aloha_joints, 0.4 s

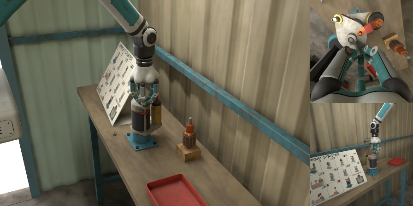R joints -16 46 92 0 42 105, 619 158 207, 0 0 -100, 1 -100 0, 8, tips 0 -11 146, 10 -4 146, 7 10 146, -9 10 146, -11 -5 146. Torso joints 898. Camera 132 -825 757, 42 78 -45, 88 -47 0
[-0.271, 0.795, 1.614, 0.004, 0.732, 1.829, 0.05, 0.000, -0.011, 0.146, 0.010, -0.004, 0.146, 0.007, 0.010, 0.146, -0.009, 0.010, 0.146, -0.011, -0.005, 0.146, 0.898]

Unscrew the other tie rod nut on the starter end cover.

[-0.271, 0.794, 1.614, -0.002, 0.735, 0.975, 0.00, 0.000, 0.003, 0.138, -0.007, 0.002, 0.134, -0.004, -0.005, 0.135, 0.003, -0.004, 0.135, 0.007, 0.003, 0.134, 0.898]
